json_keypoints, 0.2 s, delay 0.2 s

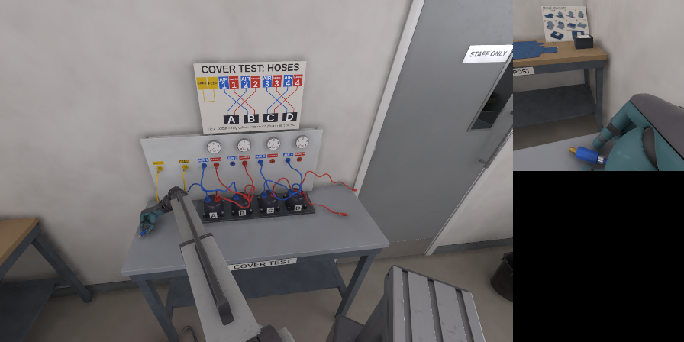R 762 -320 867, 2 62 -79, 100 0 2, 8, tips 15 28 122, 15 67 123, 6 36 87, -9 31 79, -19 32 71. Base. Head -64 35. Camera -8 90 1696, 35 -74 -58, -90 -43 0
{"arm": {"points": [759.7, -394.5, 961.0, 748.0, -320.5, 866.3, 776.0, -320.5, 867.0], "thumb": [14.5, 28.4, 122.2], "index": [15.1, 66.6, 122.8], "middle": [6.0, 36.3, 87.2], "ring": [-8.6, 31.2, 78.5], "little": [-18.5, 32.4, 70.7]}, "base": [0.0, 0.0, 0.000], "head": [-1.123, 0.615]}

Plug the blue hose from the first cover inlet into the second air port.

{"arm": {"points": [759.6, -391.7, 954.8, 747.8, -317.7, 860.0, 776.1, -317.8, 860.7], "thumb": [14.6, 28.2, 122.2], "index": [14.8, 66.5, 122.9], "middle": [6.0, 36.4, 86.7], "ring": [-8.6, 31.0, 78.5], "little": [-18.2, 32.6, 70.7]}, "base": [0.1, -0.2, -0.001]}
